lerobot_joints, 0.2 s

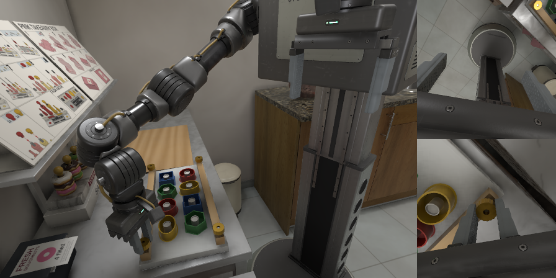R joints 59 0 -43 34 -82 -54 167, 608 -109 65, 0 0 -100, 87 49 0, 26. L joints 139 17 -115 143 -47 22 -146, 322 138 396, 0 0 -100, 0 -100 0, 110. Torso joints 895. Base. Camera 681 302 506, -52 -73 -44, -79 61 -8
{"right_j1.pos": 58.9, "right_j2.pos": 0.0, "right_j3.pos": -43.1, "right_j4.pos": 33.6, "right_j5.pos": -81.9, "right_j6.pos": -53.8, "right_j7.pos": 166.6, "right_grip.pos": 24, "left_j1.pos": 139.1, "left_j2.pos": 16.9, "left_j3.pos": -115.3, "left_j4.pos": 143.5, "left_j5.pos": -47.5, "left_j6.pos": 21.5, "left_j7.pos": -145.9, "left_grip.pos": 100, "t1.pos": 894.6, "forward.pos": 0.0, "left.pos": 0.0, "turn_left.pos": 0.0}

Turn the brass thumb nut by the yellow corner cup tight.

{"right_j1.pos": 58.9, "right_j2.pos": 0.0, "right_j3.pos": -43.2, "right_j4.pos": 33.7, "right_j5.pos": -82.1, "right_j6.pos": -53.7, "right_j7.pos": 166.4, "right_grip.pos": 37, "left_j1.pos": 139.2, "left_j2.pos": 16.9, "left_j3.pos": -115.3, "left_j4.pos": 143.5, "left_j5.pos": -47.5, "left_j6.pos": 21.5, "left_j7.pos": -145.9, "left_grip.pos": 100, "t1.pos": 894.5, "forward.pos": 0.0, "left.pos": 0.0, "turn_left.pos": 0.0}
